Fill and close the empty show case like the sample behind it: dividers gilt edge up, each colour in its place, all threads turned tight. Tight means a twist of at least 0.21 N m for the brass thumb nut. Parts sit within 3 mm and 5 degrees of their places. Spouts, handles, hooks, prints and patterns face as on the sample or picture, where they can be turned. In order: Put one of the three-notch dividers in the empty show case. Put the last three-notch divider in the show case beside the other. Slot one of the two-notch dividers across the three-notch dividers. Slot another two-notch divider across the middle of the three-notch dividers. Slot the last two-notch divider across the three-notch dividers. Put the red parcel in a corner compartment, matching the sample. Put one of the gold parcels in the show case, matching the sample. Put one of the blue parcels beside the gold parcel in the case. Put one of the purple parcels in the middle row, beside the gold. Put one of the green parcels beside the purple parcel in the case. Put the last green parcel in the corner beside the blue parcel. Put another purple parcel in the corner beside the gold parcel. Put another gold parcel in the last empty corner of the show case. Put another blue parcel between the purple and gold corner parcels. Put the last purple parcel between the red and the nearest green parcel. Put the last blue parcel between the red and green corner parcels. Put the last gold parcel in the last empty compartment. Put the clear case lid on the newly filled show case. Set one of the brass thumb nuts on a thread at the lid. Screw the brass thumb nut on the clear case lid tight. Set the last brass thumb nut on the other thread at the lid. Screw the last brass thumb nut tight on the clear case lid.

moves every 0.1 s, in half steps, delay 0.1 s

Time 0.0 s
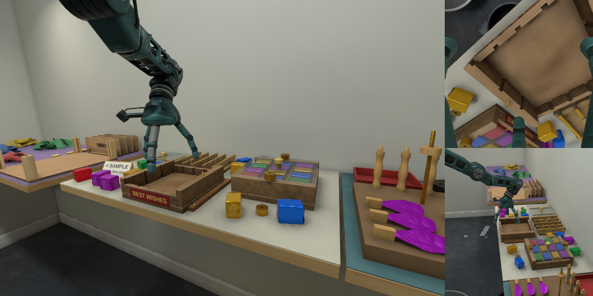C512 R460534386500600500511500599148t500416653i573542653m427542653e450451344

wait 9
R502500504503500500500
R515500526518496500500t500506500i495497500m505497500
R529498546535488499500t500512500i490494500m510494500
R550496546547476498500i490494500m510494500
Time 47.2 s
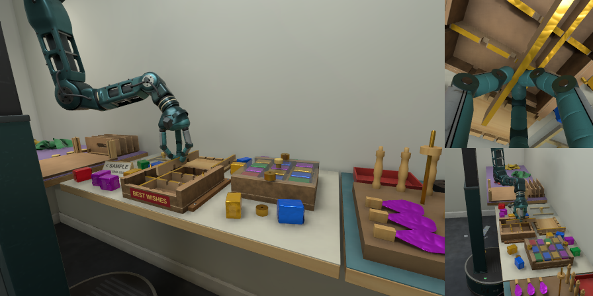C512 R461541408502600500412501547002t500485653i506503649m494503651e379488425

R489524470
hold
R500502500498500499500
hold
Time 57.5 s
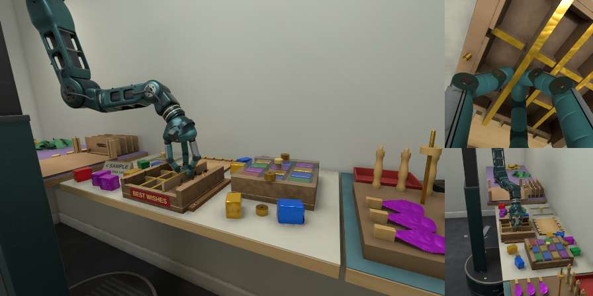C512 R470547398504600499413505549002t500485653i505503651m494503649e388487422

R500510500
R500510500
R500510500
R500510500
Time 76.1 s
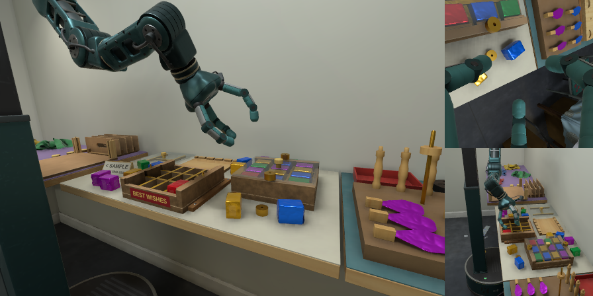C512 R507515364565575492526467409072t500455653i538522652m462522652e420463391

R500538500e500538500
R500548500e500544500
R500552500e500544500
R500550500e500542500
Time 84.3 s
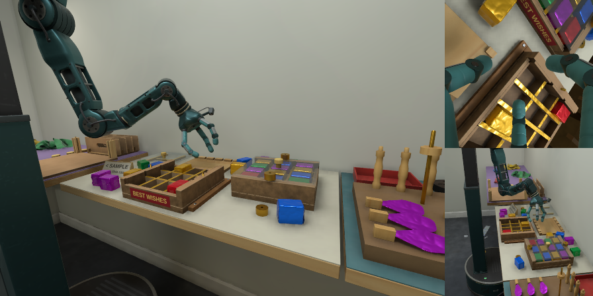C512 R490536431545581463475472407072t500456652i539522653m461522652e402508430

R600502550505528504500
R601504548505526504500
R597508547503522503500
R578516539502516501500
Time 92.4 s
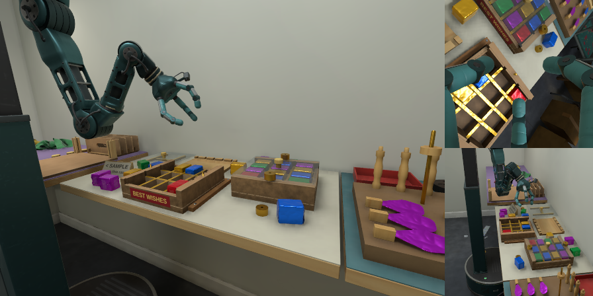C512 R473504413565570472489472404066t500458652i535520652m464521652e394511421

hold
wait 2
B500500501
B500500509
B500500524
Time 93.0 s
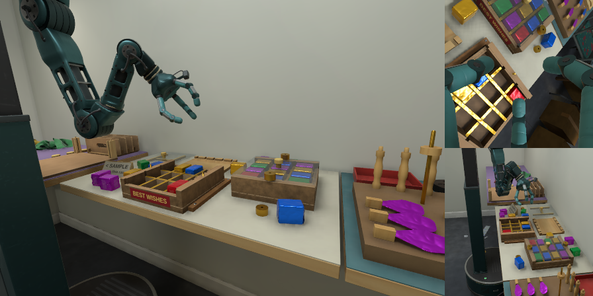C512 R473505414565570473490472404066t500458652i535520652m464521652e394511421

R499500502 B500500541
B500500554
R499500504 B500500563
B500500568
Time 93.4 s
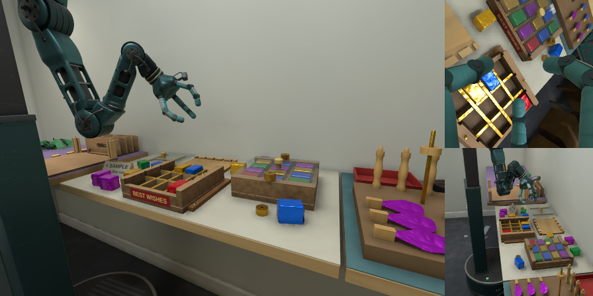C512 R471505431569571483504472404066t500458652i535520652m464521652e391511426

B500500569
B500500564
B500500554
B500500541
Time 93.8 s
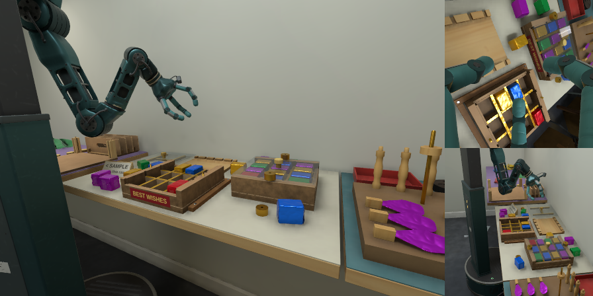C512 R465505452571570496523472407066t500458652i535520652m464521652e387511432

R501500498 B500500526
B500500511
R503500497 B498500502
B494500502
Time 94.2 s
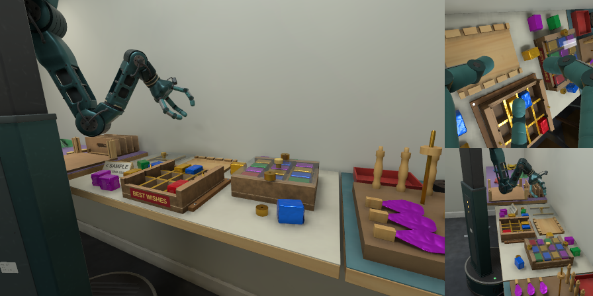C512 R462505457571570500527472408066t500458652i535520652m464521652e386511433

B490500506
B486500511
B482500514
B479500517
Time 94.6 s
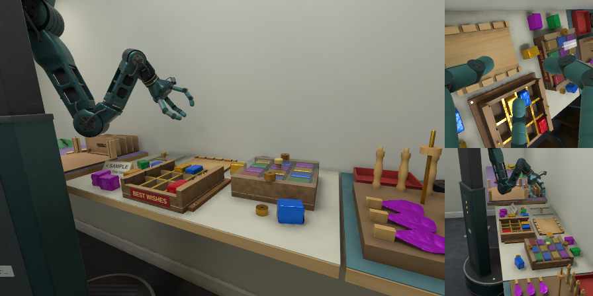C512 R461505454571571501529472408066t500458652i535520652m464521652e385511428

B476500519
B472499522
B467499525
R498498499 B464499526
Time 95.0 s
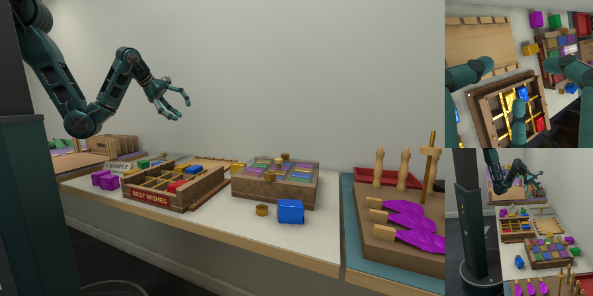C512 R458505450571571506535472411066t500458652i535520652m464521652e384511417

B461499528
B458499532
B454498535
B451498537
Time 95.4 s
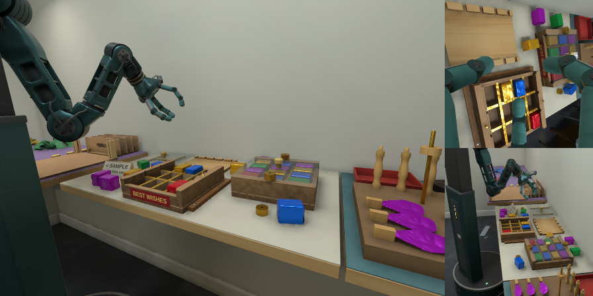C512 R453504441570570512543472414066t500458652i535520652m464521652e382511401

B449498538
B446498539
B443498542
B441497544
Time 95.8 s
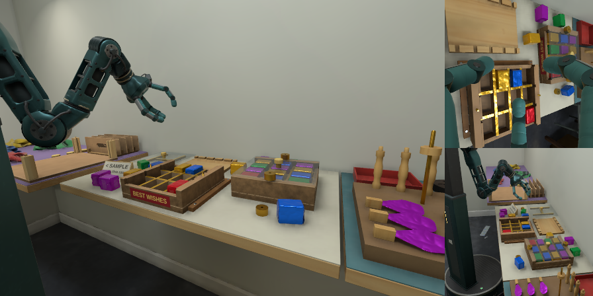C512 R449504428568570520553472420066t500458652i535520652m464521652e383511380

B438497547
B436497547
B434497548
B432497551
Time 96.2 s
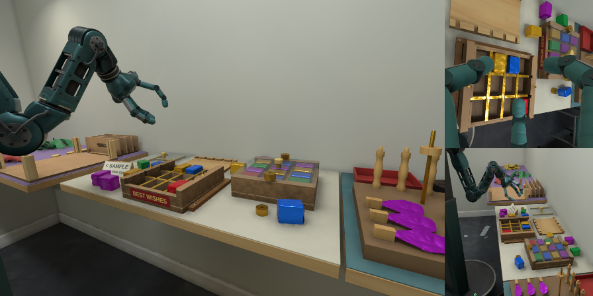C512 R445504414564570530564472428066t500458652i535520652m464521652e387511356

B430496552
R500500500 B429496553
B428496553
B427496553
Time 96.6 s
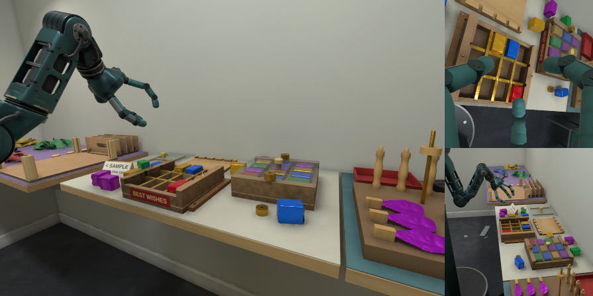C512 R443504394558570541576472441066t500458652i535520652m464521652e396511330

B426496555
B424496556
B424496556
B424496556
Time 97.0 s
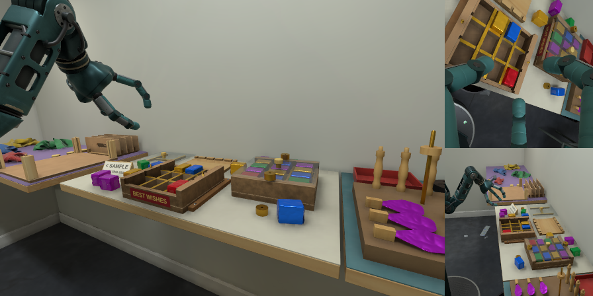C512 R445504378551570549584472453066t500458652i535520652m464521652e409511305

B424495556
B424495557
B425496555
B425496554
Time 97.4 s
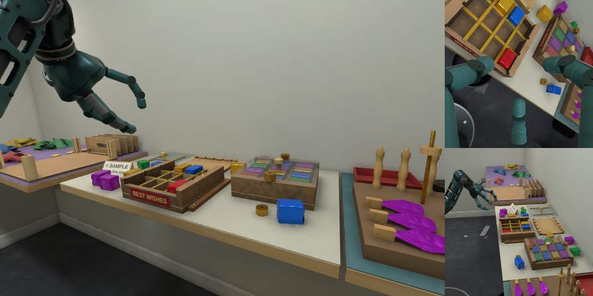C512 R449504360542570558591472468066t500458652i535520652m464521652e427511282

B425496555
B426495555
B427495554
B428496552
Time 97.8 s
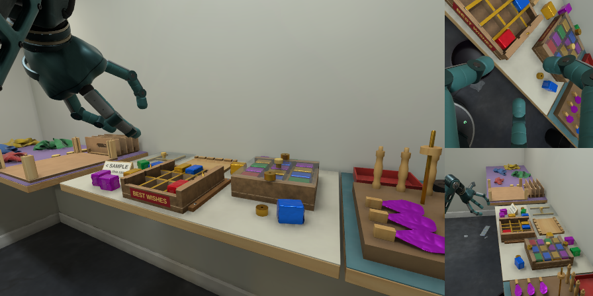C512 R457504343531570564595472484066t500458652i535520652m464521652e448511262

B430496549
B432496549
B434496547
B435497545
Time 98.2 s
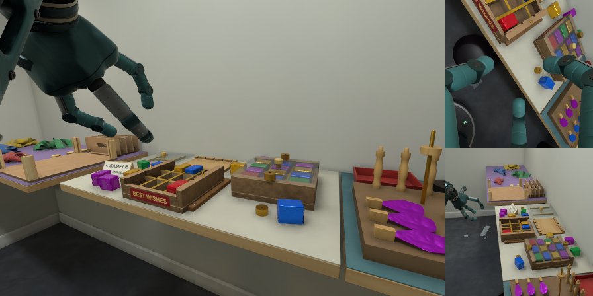C512 R466504329520570568596472500066t500458652i535520652m464521652e471511248

B437497543
B440497542
B442497540
B445498537
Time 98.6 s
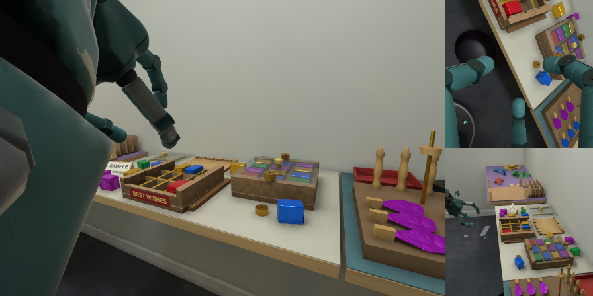C512 R477504318510570570595472514066t500458652i535520652m464521652e492511238

R499502502 B448498535
B451498534
B454499531
R499500502 B456499528
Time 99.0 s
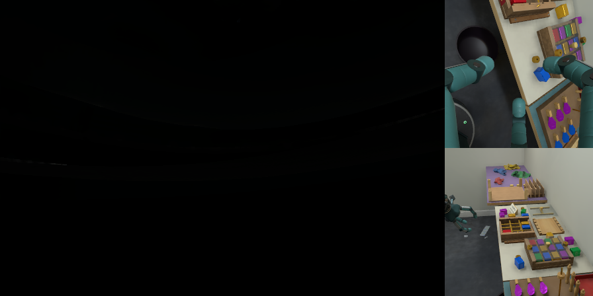C512 R488504309501570571593472526066t500458652i535520652m464521652e511511233

B459499527
B463499525
B467500522
B470500519
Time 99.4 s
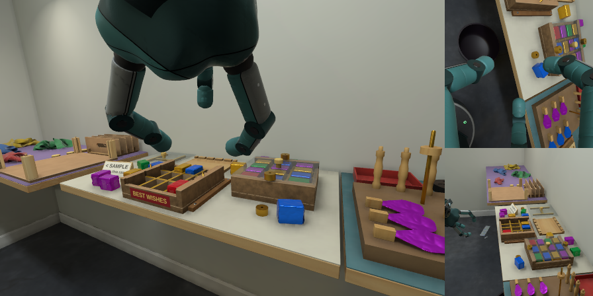C512 R496504304495570571590472534066t500458652i535520652m464521652e525511230

B474500518
R500500500 B478500516
B481500513
B484500511
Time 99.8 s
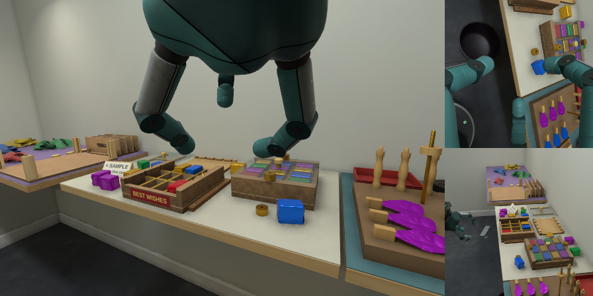C512 R501504302492570570588472538066t500458652i535520652m464521652e535511229

B488500509
B493500507
B497500505
B499500501
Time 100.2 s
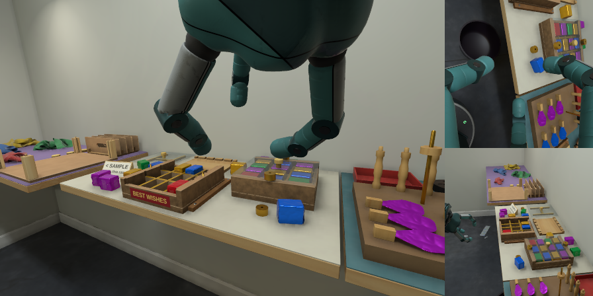C512 R504504301491570570588472539066t500458652i535520652m464521652e538511229

B500500495
B500500486
B500500478
R502500501 B500500470
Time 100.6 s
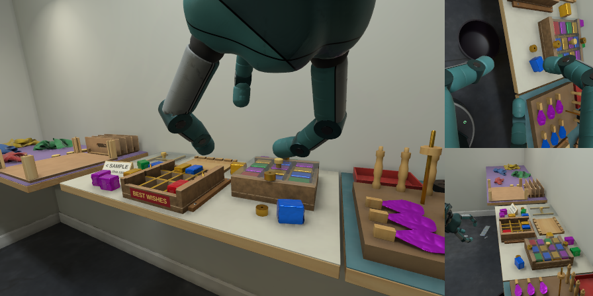C512 R506504303493570571589472537066t500458652i535520652m464521652e539511230

R502500501 B500500463
B500500456
B500500450
B500500444
